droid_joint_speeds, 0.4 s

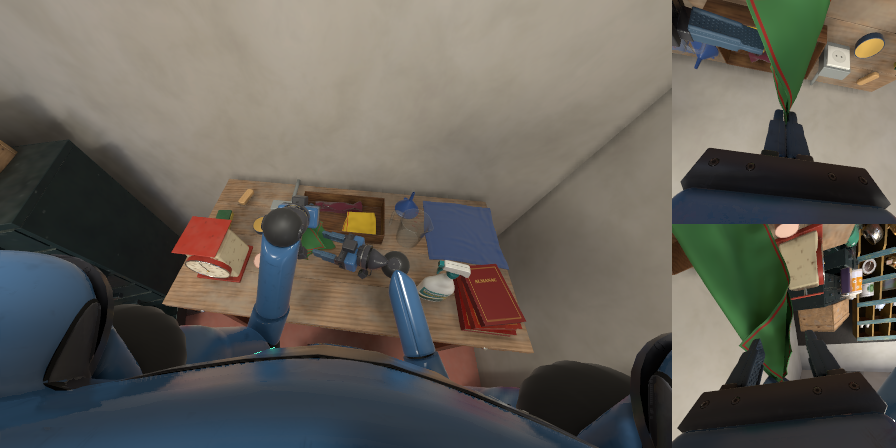R joints -18 -9 114 68 -60 -66, 424 89 275, 28 94 -18, -96 28 0, 58. L joints -18 3 146 -13 -102 10, 483 134 368, 73 -1 -68, 1 100 0, 6. Torso joints 825. Base. Camera 101 8 879, 55 7 -83, 12 -99 0

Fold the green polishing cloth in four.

[0.00, 0.00, 0.00, 0.00, 0.00, 0.00, 0.83, 0.00, 0.00, 0.00, 0.00, 0.00, 0.00, 0.99, 0.000, 0.000, 0.000, 0.000]
